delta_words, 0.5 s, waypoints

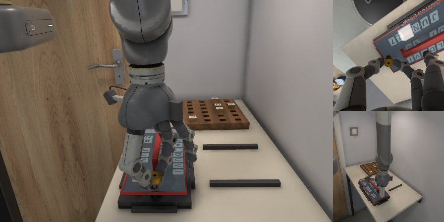R -36 278 401, 0 100 0, 58 0 81, 22, tips 0 -23 175, 30 99 175, 0 22 178, -30 95 176. Camera 354, -1 36 93, 100 4 0

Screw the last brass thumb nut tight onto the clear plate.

R left 2 down 5 away 1 tipaway 0 close 15t500505499i500500500m500493497r500500500
